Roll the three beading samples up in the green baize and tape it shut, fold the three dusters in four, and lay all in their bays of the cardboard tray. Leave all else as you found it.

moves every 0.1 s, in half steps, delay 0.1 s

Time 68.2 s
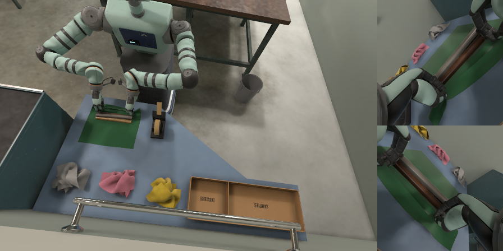C564 R407716374500600500488500401000t512541600i518545603m504548603e341677427 L448716370500600500512500599000t514464602i518454604m504456603e522653382

Ri499491496m500496499 Lm500502499
R500500502 L502502502
R499496504t503510495 L501498504
R501492506 L501492504
R501484506500500502500i499491496 L501486506i499513495
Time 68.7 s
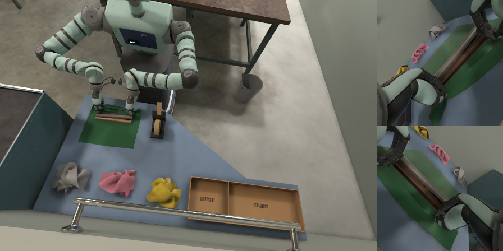C564 R407716375500600500488500401000t512542601i518545603m503548604e341677427 L448716370500600500512500599000t514463602i518453605m504456603e522653382

R501480506 L503480507m500503499
R501478504 L502478502
R502480500 L500482500t501485493
R502486500 L502486500
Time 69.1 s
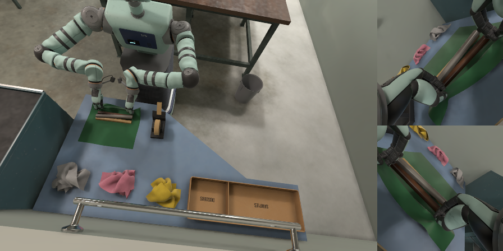C564 R407713375499600500488500401000t511542600i517545604m503548604e340675426 L448713370500600500512500599000t514464602i519454605m504456603e522650382

R502492500 L502490500i498513494
hold
R502496502
hold
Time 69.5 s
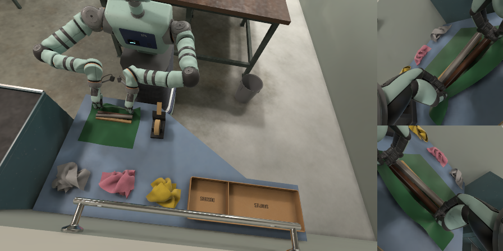C564 R407711375499600500488500401000t511542600i517545604m503548604e341674426 L448711370500600500512500599000t514464602i518454605m504456603e523649382

hold
hold
hold
L499498504
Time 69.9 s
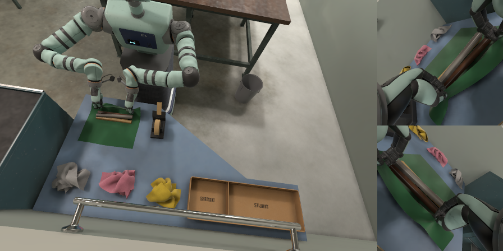C564 R407711375499600500488500401000t511542600i517545604m503548604e341674426 L448711370500600500512500599000t514464602i518454605m504456603e523649382

hold
hold
hold
hold
hold
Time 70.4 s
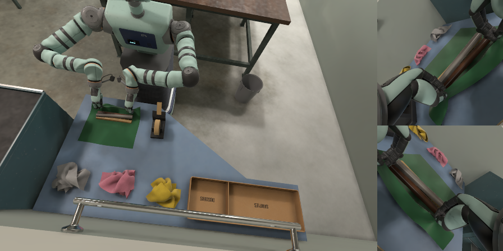C564 R407711375499600500488500401000t511542600i517545604m503548604e341674426 L448711370500600500512500599000t514464602i518454605m504456603e522649382

R500492500506502499500 L500494500506500501500
R500488498513502499500 L500490498512500501500
R499484494517500498500 L502486492517500498500
R500484492519500498500 L500482490521500497500
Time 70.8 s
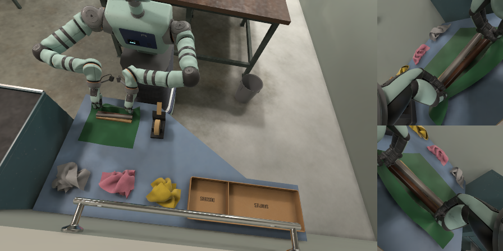C564 R407710375500600505487505401000t511542600i517545604m503548604e341672425 L447711370500600505512495599000t514464602i518454605m504456603e523649382

R500484490521500499500 L498484489523500499500
R501486488523500497500 L499488487523500499500m500503499
R500488484523500497500 L500488484521500499500
R498490481523500497500 L498490481521500497500
